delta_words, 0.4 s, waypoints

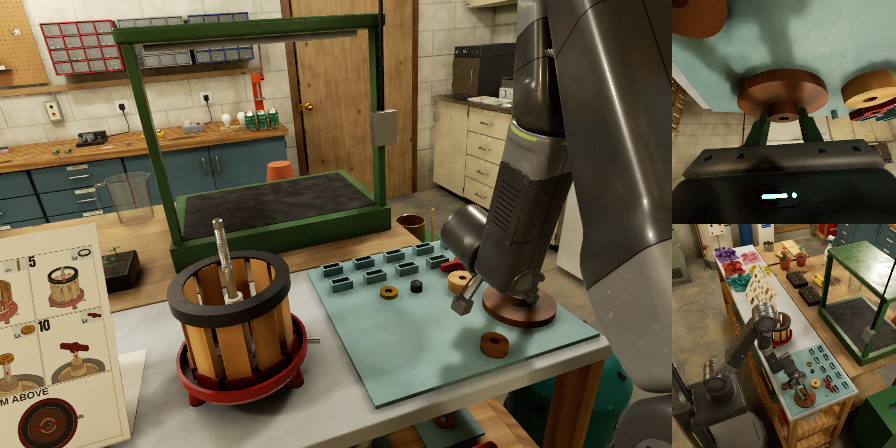R 300 430 612, 54 73 42, -61 0 79, 40. Base. Camera 471, -3 41 91, 100 7 0

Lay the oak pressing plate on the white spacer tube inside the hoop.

R left 19 up 58 near 4 ccw 1 close 10 B500500500
